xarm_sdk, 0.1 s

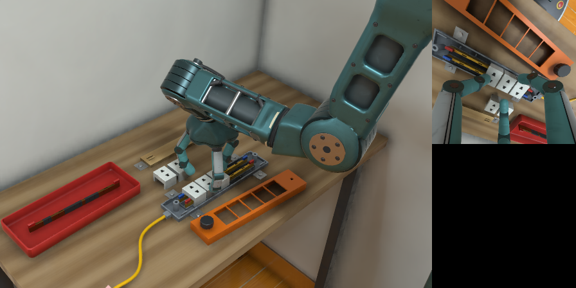R 400 27 50, 0 1 -100, -4 100 1, 57, tips 0 -37 153, 32 19 153, -32 18 152. Base. Camera -174 577 733, 57 -56 -61, -67 -74 5
arm.set_servo_cartesian([400.4, 27.2, 50.2, 179.6, 0.1, -177.7])
arm.set_gripper_position(329)
arm.move_thumb(0.0, -36.6, 152.6)
arm.move_index(32.4, 18.7, 152.6)
arm.move_middle(-31.8, 18.4, 152.3)
base.move(0.0, 0.0, 0.0)

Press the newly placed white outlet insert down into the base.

arm.set_servo_cartesian([400.0, 38.0, 40.1, 179.7, -0.2, -177.7])
arm.move_thumb(0.0, -36.1, 152.0)
arm.move_index(32.0, 19.2, 152.7)
arm.move_middle(-31.6, 18.0, 152.2)
base.move(0.1, 0.0, 0.0)
